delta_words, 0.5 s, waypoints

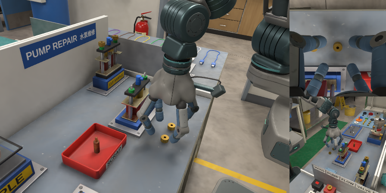R 82 354 426, 0 100 0, -94 0 -35, 63, tips 0 -41 157, 41 0 157, 0 41 157, -41 0 157. Camera 408, 4 54 84, 100 -7 0

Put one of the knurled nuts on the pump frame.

R down 4 tipaway 0 close 24t500513500i487500500m500488500r513500500
